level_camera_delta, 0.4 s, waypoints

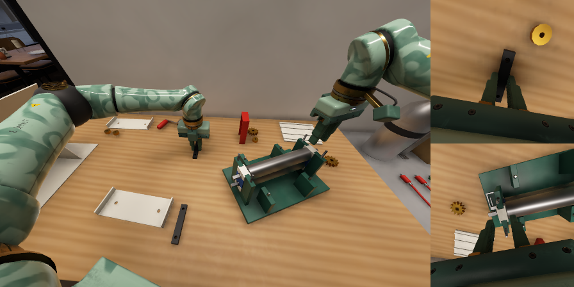R 293 274 299, 0 100 -1, -94 0 -34, 29. L -77 429 410, -1 100 0, 100 1 -7, 17. Base. Head 19 45. Camera 444, 0 70 71, 100 0 0

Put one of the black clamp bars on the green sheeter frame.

R500501500 L500488500500499500495 B500500500 E499500
